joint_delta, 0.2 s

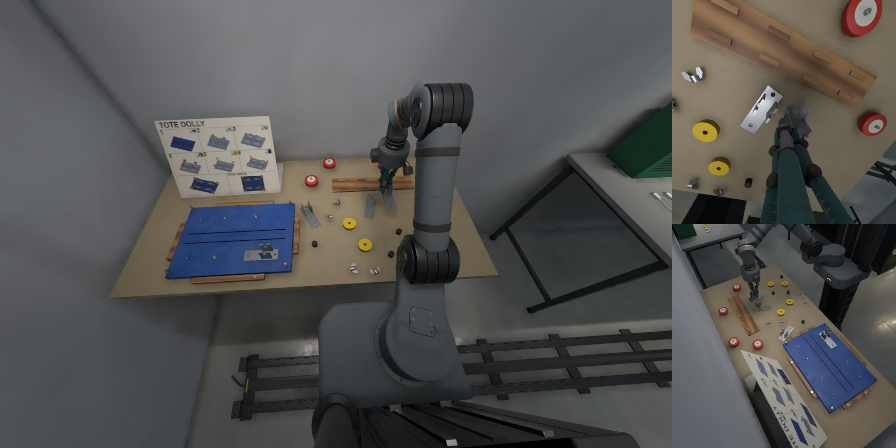R joints 17 -15 34 95 -16 59 -83, 604 -60 95, 1 -1 -100, 91 -42 1, 9. Torso joints 731. Base. Camera 11 164 734, 56 -4 -83, -6 -100 0

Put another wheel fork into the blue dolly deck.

R480472468513492529453491
